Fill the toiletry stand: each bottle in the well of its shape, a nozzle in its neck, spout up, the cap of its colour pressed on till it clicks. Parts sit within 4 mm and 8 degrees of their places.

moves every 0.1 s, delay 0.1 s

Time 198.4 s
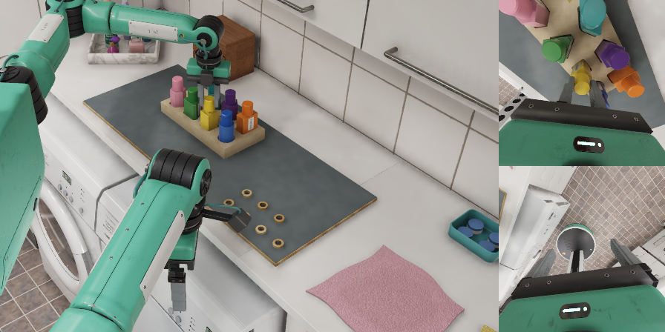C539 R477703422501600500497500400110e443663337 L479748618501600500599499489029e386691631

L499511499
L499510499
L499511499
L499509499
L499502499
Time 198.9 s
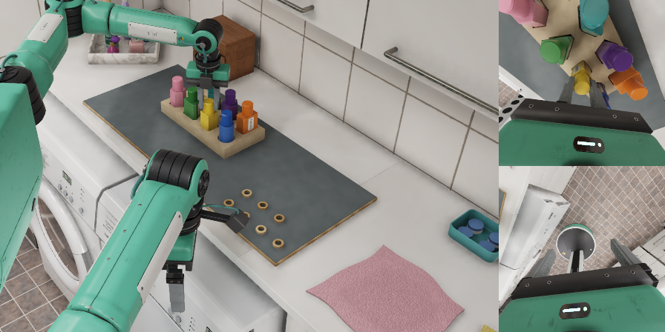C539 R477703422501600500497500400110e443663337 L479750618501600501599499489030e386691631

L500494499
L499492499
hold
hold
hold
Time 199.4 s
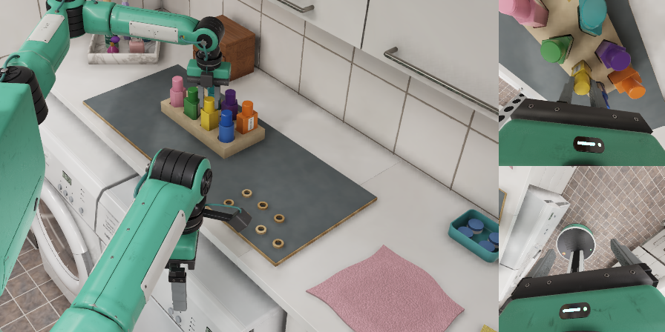C539 R477703422501600500497500400110e443663337 L479749618501600500599499489029e386691631

hold
hold
L499502499
L499505499
hold
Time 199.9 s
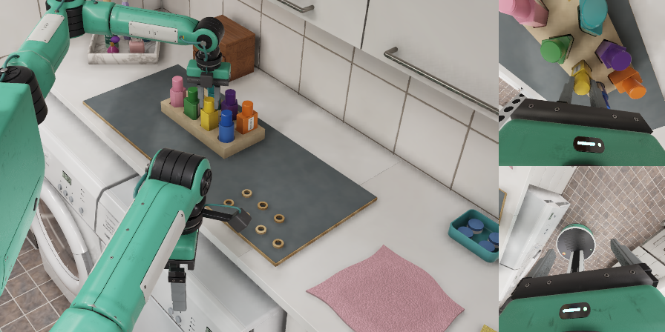C539 R477703422501600500497500400110e443663337 L479750618501600500599499489029e386691631

L499500499500500500516
hold
hold
hold
L499497499
L499485499
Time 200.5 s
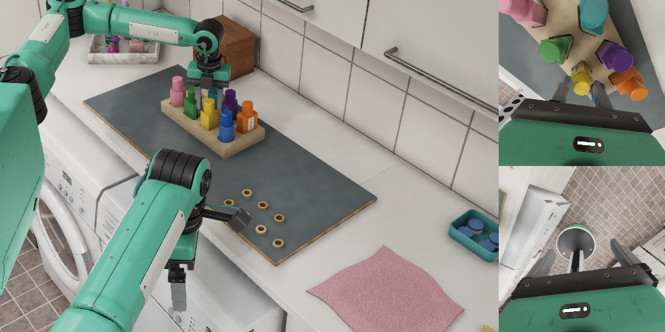C539 R477703422501600500497500400110e443663337 L479750618501600500599499489045e386691631

L498473498
L492466493
L483465487
L473468479
Re501500501 L466471472e482508501
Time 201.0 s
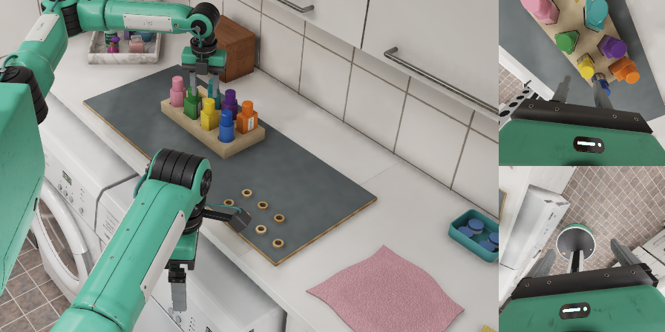C539 R477703422501600500497500400110e443663337 L473735613501600500599499489045e382691631

L462475469
L462477468
L462483469
L465487471500500501540
L469491475500500501540
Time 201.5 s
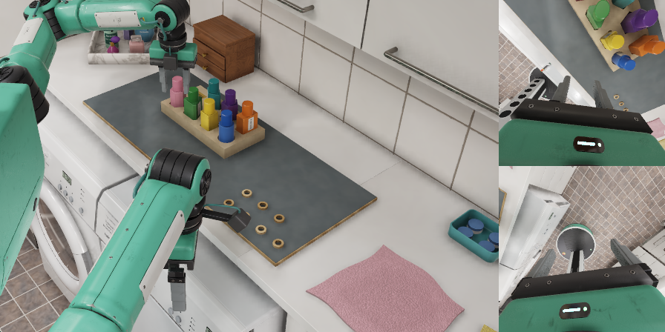C539 R477703422501600500497500400110e443663337 L455725597501600501599499489060e372695631

L475494479499500501540
L482499485499500501529
L489503490
L494503495
hold
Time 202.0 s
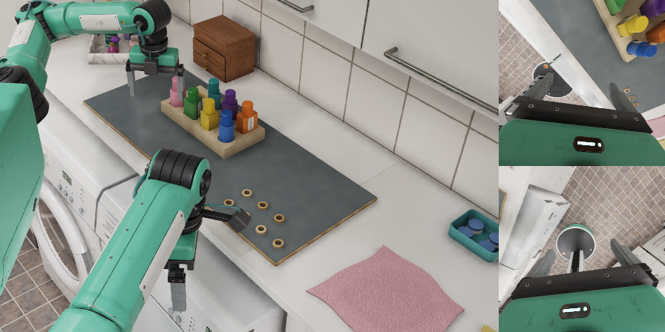C539 R477703422501600500497500400110e443663337 L447725590500600500599500489110e368697630

hold
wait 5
L499500499
hold
hold
hold
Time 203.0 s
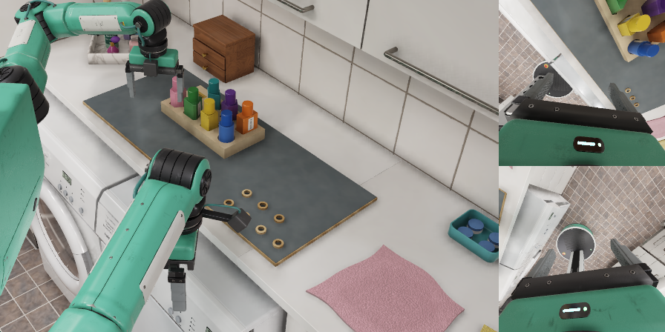C539 R477703422501600500497500400110e443663337 L447725590500600500599500489110e368697630

hold
hold
hold
hold
hold
